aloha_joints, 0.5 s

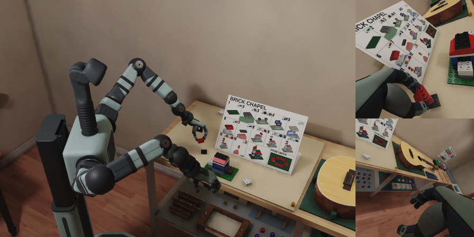R joints 157 45 45 102 62 -17 -40, 513 -270 333, 0 -1 -100, 100 8 -1, 45, tips 12 10 104, 19 68 105, 5 68 105, -8 34 55. L joints 142 48 8 112 15 11 -19, 529 319 104, 9 -29 -95, -96 -29 0, 26, tips 13 -19 104, 19 -58 105, 6 -58 105, -8 -35 47. Torso joints 699. Base. Camera 427 -1229 1335, -1 81 -58, 100 -1 -2
[2.479, 0.843, 0.147, 1.953, 0.255, 0.195, -0.333, 0.32, 0.013, -0.019, 0.104, 0.019, -0.058, 0.105, 0.006, -0.058, 0.105, -0.008, -0.035, 0.047, 2.736, 0.782, 0.791, 1.788, 1.074, -0.300, -0.706, 0.56, 0.012, 0.010, 0.104, 0.019, 0.068, 0.105, 0.005, 0.068, 0.105, -0.008, 0.034, 0.055, 0.699, 0.000, 0.000, 0.000]

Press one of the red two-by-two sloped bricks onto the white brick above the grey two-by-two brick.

[2.376, 0.530, 0.372, 2.004, 0.620, 0.361, 0.402, 0.13, 0.016, -0.049, 0.093, 0.018, -0.042, 0.100, 0.005, -0.043, 0.099, -0.008, -0.035, 0.047, 2.736, 0.783, 0.791, 1.788, 1.074, -0.300, -0.706, 0.56, 0.012, 0.010, 0.104, 0.019, 0.069, 0.105, 0.005, 0.069, 0.105, -0.008, 0.033, 0.054, 0.699, 0.000, 0.000, 0.000]
